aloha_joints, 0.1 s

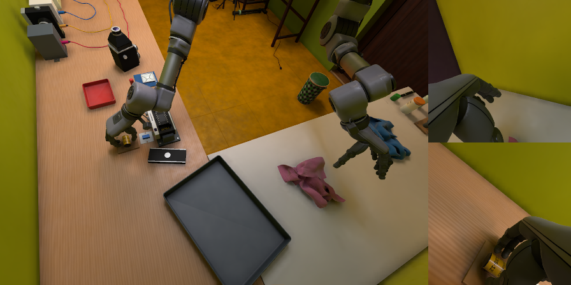R joints 27 13 25 -34 -36 81, 523 -492 27, 0 0 -100, 51 -86 0, 39, tips 15 20 124, 23 73 126, 5 74 125, -11 40 66, -27 38 59. L joints 12 -3 92 133 71 -90, 583 275 210, 49 10 -87, -16 -97 -20, 96, tips 15 12 123, 26 -105 124, 5 -106 125, -16 -106 122, -40 -102 103. Torso joints 656. Base. Camera 845 -187 694, -49 4 -87, -12 99 11
[0.209, -0.053, 1.606, 2.314, 1.232, -1.575, 1.00, 0.015, 0.012, 0.123, 0.026, -0.105, 0.124, 0.005, -0.106, 0.125, -0.016, -0.106, 0.122, -0.040, -0.102, 0.103, 0.469, 0.220, 0.441, -0.587, -0.620, 1.410, 0.40, 0.015, 0.020, 0.124, 0.023, 0.073, 0.126, 0.005, 0.074, 0.125, -0.011, 0.040, 0.066, -0.027, 0.038, 0.059, 0.656, 0.000, 0.000, 0.000]

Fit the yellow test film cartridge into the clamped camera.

[0.209, -0.053, 1.606, 2.314, 1.232, -1.575, 1.00, 0.015, 0.012, 0.123, 0.026, -0.105, 0.124, 0.005, -0.106, 0.125, -0.016, -0.106, 0.122, -0.040, -0.102, 0.103, 0.468, 0.220, 0.442, -0.587, -0.621, 1.410, 0.31, 0.015, 0.025, 0.124, 0.022, 0.067, 0.126, 0.005, 0.069, 0.125, -0.011, 0.040, 0.066, -0.027, 0.038, 0.058, 0.656, 0.000, 0.000, 0.000]
